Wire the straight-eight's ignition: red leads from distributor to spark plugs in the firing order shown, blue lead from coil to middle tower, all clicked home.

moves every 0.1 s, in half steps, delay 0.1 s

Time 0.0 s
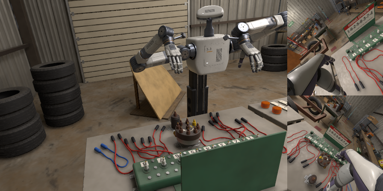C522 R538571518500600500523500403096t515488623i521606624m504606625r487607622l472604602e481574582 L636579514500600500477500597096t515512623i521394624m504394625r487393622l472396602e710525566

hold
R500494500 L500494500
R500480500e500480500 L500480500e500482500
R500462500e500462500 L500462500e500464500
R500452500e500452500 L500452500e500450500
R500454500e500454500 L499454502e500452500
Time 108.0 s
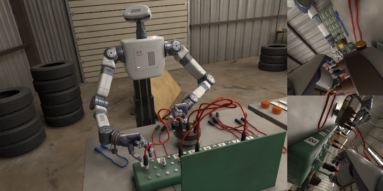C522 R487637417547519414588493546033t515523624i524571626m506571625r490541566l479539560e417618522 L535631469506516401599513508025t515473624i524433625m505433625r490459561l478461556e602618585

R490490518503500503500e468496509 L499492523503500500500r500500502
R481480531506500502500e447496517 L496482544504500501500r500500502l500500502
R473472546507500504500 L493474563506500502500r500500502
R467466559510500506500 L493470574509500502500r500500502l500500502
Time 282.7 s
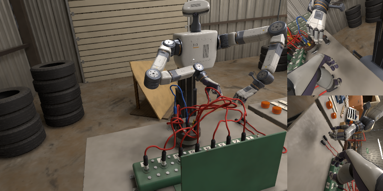C522 R597628526483577439598507482025t515527625i524567625m506567626r490540566l478539559e502587527 L643644537492598520599506513032t515477625i524430625m506429625r490460566l479461559e705539566

hold
hold
hold
hold
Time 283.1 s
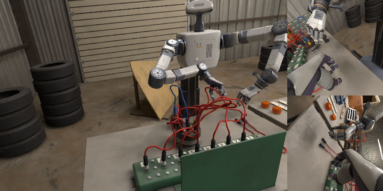C522 R601628527483577439598507482025t515527625i524567625m506567626r490540566l478539559e509587528 L647644537492598520599506513032t515477625i524430625m506429625r490460566l479461559e712539568

hold
hold
hold
hold
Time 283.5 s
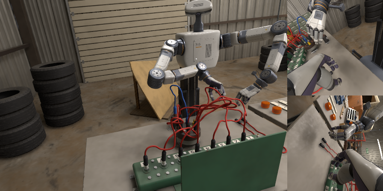C522 R601628527483577439598507482025t515527625i524567625m506567626r490540566l478539559e508587528 L647644537492598520599505513032t515477625i524430625m506429625r490460566l479461559e711539567

hold
hold
hold
Rt500499500i500501500m500501500
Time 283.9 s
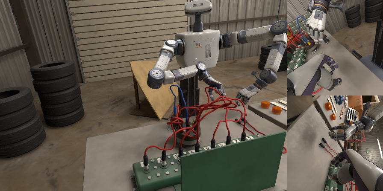C522 R600628527483577439598506482025t515527625i524567625m506567626r490540566l478539559e508587528 L647644537492598520599505513032t515477625i524430625m506429625r490460566l479461559e711539568

R501500498506498500500t500496500i500504500m500504500 L501500496
R500500494511496499500 L499500489e501510498
R503500487520492499500 L497500479e503512500
R506502481525488498500 L500500470e498520493
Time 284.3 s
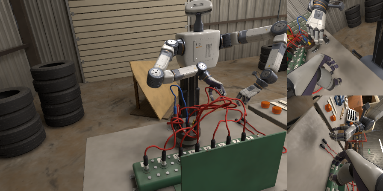C522 R601628526485580442598507484032t515524625i524570625m506570626r490540566l478539559e507586528 L647644536492598520599505513032t515477625i524430625m506429625r490460566l479461559e711539567

R510506477532486497500 L500502460e495520490
R510512474535486496500 L502502449e493530486
R512518471538486496500 L501502442e492536485
R514522469538486496500 L500502439500498500500e489538482
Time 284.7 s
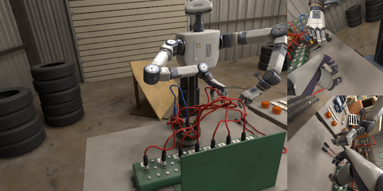C522 R603631522491592462600507495033t515523625i524571625m506571626r490540566l478539559e502578528 L647644527492598520599505513032t515477625i524430625m506429625r490460566l479461559e710545565

R515526468538486496500 L500504439e488536484
R513528467537484498500 L502506440e486542482
R515532465535484496500 L501512448e488542487
R516534464537486495500e509498492 L501520456e488544487
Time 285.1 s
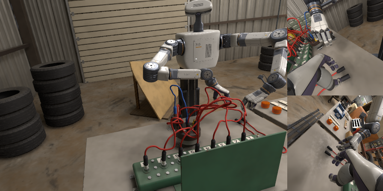C522 R605636517496598482600505506033t515523625i524571625m506571626r490540566l478539559e502576527 L647645517492598520599505514032t515477625i524430625m506429625r490460566l479461559e708550563

R519538463538486496500e535516488 L501528472e486540488
R519540463537486498500e545528489 L500534482
R520540465535484496500e552536490 L501534493
R518538465532486497500e553538494 L501530496
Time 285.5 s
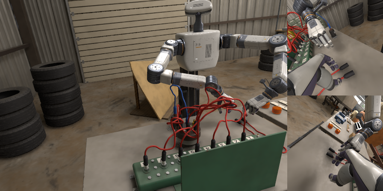C522 R609643511499600505599500515033t515523625i524571625m506571626r490540566l478539559e508578525 L647651511492598520599505514032t515477625i524430625m506429625r490460566l479461559e706558560

R514532472525490498500 L500524500
R510522482517494499500 L500516500
R504510493508496499500 L500508500
R501504498
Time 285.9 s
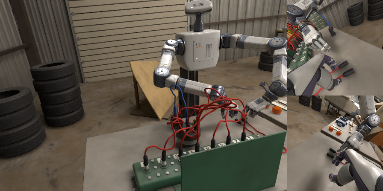C522 R611649506500598521598495521033t515523625i524571625m506571626r490540566l478539559e518585524 L647655511492598520599505514032t515477625i524430625m506429625r490460566l479461559e704562559

hold
R500500500
hold
Lt500498500
L498506509t500494499i500502500m500502500r500500499
L497514519t500499500r499500500
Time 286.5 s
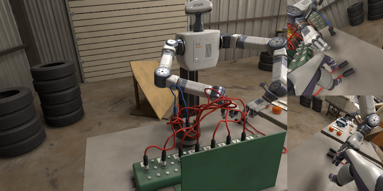C522 R611649506500598521597495522033t515523625i524571625m506571626r490540566l478539559e518585524 L647655511492598520599505514031t515476625i524430625m506430625r490460566l479461559e704562559

L496526531
L495534536
L495538530
L497536516r501500500
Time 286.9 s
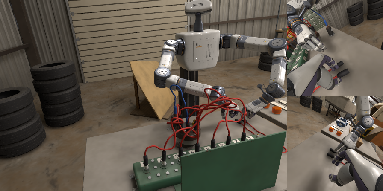C522 R611649506500598521597495522033t515523625i524571625m506571626r490540566l478539559e518585524 L646660517492598520599505514028t515475625i524431625m506431625r489460566l479461559e706563561

L499530504
L500524500
L500516500500502500500
hold
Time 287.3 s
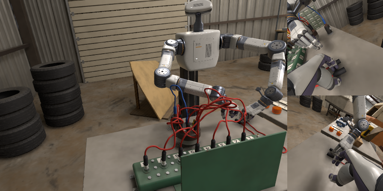C522 R611648506500598521597495522033t515523625i524571625m506571626r490540566l478539559e518585524 L646665518492598520599506514027t515475625i524431625m506434624r490460566l479461559e705567561

Lm500497501
Lm500496501
hold
L497504500t499494500i500504500m500503501
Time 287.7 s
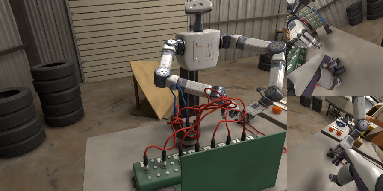C522 R611649506500598521597495522033t515523625i524571625m506571626r490540566l478539559e518585524 L646665518492598520599506513028t516475625i524431625m506433625r490460566l479461559e705568561

L494504500
Lt499494499i500504500m500504500
Lt500494499i500504500m500505500
Lt500494500i500504500m500505500
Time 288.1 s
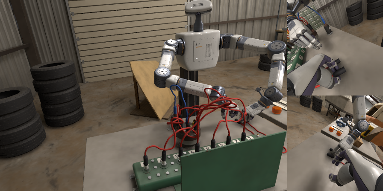C522 R611649507500598521597495522033t515523625i524571625m506571626r490540566l478539559e518585524 L645666518492598520599505513018t515470624i524436625m506437625r490460566l479461559e705568561

Lt500501500i500505500m500499500
Li500505500
Lt500493498i499502499m500503499
Lt501486496i499504498m500507498r500500497l500500498
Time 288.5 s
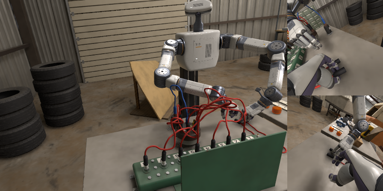C522 R611648506500598521597495522033t515523625i524571625m506571626r490540566l478539559e518585524 L645666518492598520599505513017t515470624i524439626m506438625r490460566l479461559e705568561

Lt502480494i498507497m499509497l501500497
Lt502482494r500500497
Lr500500497l501499497
Li499508497
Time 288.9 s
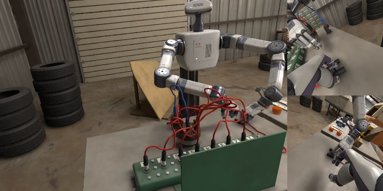C522 R611648507500598521597495522033t515523625i524571625m506571626r490540566l478539559e518585524 L645666518492598520599505513013t515467624i523438625m506439625r491460563l479461557e705568561

L501500498r500500497l500500498
L503490500t501484495r500500497l500500498
L504474498500500500500
L521458497499506507500r499499497l500499498
R502500501 L541450499498512517500
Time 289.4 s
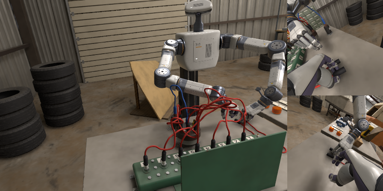C522 R611649506500598521597495522033t515523625i524571625m506571626r490540566l478539559e518585524 L645664518492598520599505513013t515467624i524439625m506439625r491460559l479460554e705567561

R514500502 L565464499499518526500
R536500505 L575482500500522530500r500499499l500499499
R567502509500502500500 L576498498500524530500
R593502513 L573500495500522530500
